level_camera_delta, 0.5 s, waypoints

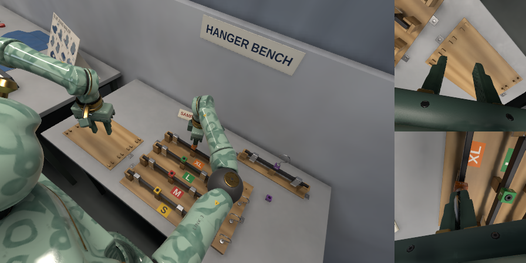R 81 633 474, 0 100 0, -17 0 -98, 3. L -276 541 421, 0 100 0, -100 0 5, 40. Base. Camera 751, 11 76 64, 99 -14 0

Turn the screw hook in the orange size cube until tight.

R498500500499486499553 L500500500500500500500 B500500500
